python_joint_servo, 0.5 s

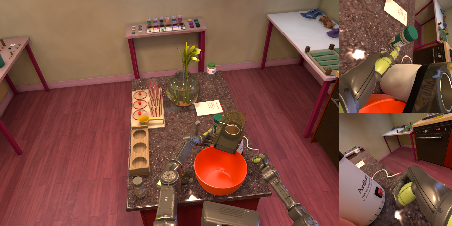R joints 60 26 -61 67 25 -35 109, 742 -119 978, 49 68 -54, 81 -59 -1, 0, tips 21 44 80, 17 47 124, 6 44 75, -10 40 66, -23 39 60. L joints 83 14 -80 26 114 -43 63, 773 96 1049, 20 -92 -32, -75 -36 56, 0, tips 65 -96 79, 23 -80 105, 5 -84 111, -13 -78 105, -32 -69 92. Torso joints 451. Base. Camera -341 28 2267, 71 23 -66, 24 -97 -7
right.servo_j([1.054, 0.457, -1.064, 1.170, 0.442, -0.605, 1.895])
right.gripper.move(0.000)
right.move_thumb(0.021, 0.044, 0.080)
right.move_index(0.017, 0.047, 0.124)
right.move_middle(0.006, 0.044, 0.075)
right.move_ring(-0.010, 0.040, 0.066)
right.move_little(-0.023, 0.039, 0.060)
left.servo_j([1.455, 0.251, -1.398, 0.456, 1.996, -0.756, 1.104])
left.gripper.move(0.000)
left.move_thumb(0.065, -0.096, 0.079)
left.move_index(0.023, -0.080, 0.105)
left.move_middle(0.005, -0.084, 0.111)
left.move_ring(-0.013, -0.078, 0.105)
left.move_little(-0.032, -0.069, 0.092)
torso.move(0.451)
base.move(0.000, 0.000, 0.000)

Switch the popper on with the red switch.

right.servo_j([1.066, 0.363, -1.059, 1.113, 0.379, -0.631, 1.927])
right.move_index(0.017, 0.048, 0.125)
right.move_middle(0.006, 0.043, 0.075)
right.move_little(-0.022, 0.039, 0.061)
left.servo_j([1.457, 0.275, -1.436, 0.563, 1.952, -0.710, 1.211])
left.move_thumb(0.064, -0.097, 0.079)
left.move_middle(0.005, -0.083, 0.111)
base.move(0.000, 0.000, -0.001)
